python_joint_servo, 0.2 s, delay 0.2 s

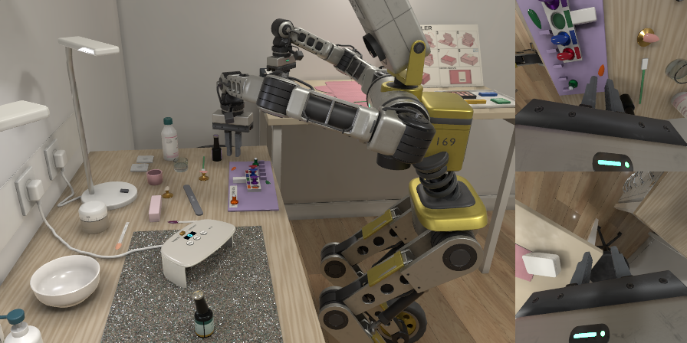R joints 100 72 -73 102 -81 115 -117, 386 -376 918, 0 0 -100, 50 87 0, 35. L joints 106 -2 -107 63 112 -82 -37, 492 -46 810, 0 0 -100, 99 -14 0, 16. Torso joints 223. Base. Camera 240 1172 1314, 13 -90 -42, -99 -15 0
right.servo_j([1.748, 1.260, -1.274, 1.785, -1.406, 2.008, -2.046])
right.gripper.move(0.035)
left.servo_j([1.842, -0.027, -1.864, 1.104, 1.951, -1.437, -0.650])
left.gripper.move(0.016)
torso.move(0.223)
base.move(0.000, 0.000, 0.000)

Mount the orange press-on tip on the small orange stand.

left.servo_j([1.831, -0.026, -1.868, 1.110, 1.942, -1.426, -0.650])
left.gripper.move(0.019)
